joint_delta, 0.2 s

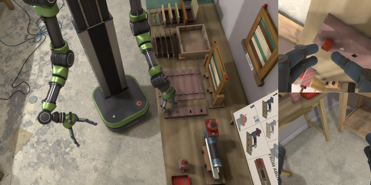R joints 43 5 74 62 -106 7, 516 -348 186, 74 37 -56, 41 -91 -6, 126, tips 0 -75 146, 12 74 147, -12 74 147. L joints -9 5 66 -36 -53 -52, 580 165 60, 50 -27 -82, 8 96 -27, 20, tips 0 19 146, 12 -18 146, -12 -18 147. Torso joints 841. Base. Camera 1074 -216 1395, -46 18 -87, 48 88 -7

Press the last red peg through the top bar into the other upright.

L496516454479521534501t500500500i500499500m500500500 B500500500
